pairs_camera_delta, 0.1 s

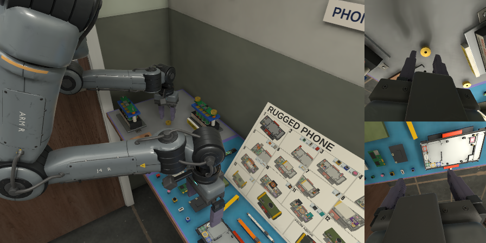R 55 221 654, 2 80 60, 51 51 -69, 94. L -65 -23 1110, 2 79 61, 97 14 -21, 39. Base. Camera 1497, -2 -80 -60

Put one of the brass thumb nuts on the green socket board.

R: position x=+0 y=+0 z=+0 | L: position x=+1 y=+12 z=+11 | base forward=+0 left=+0 turn_left=+0.0
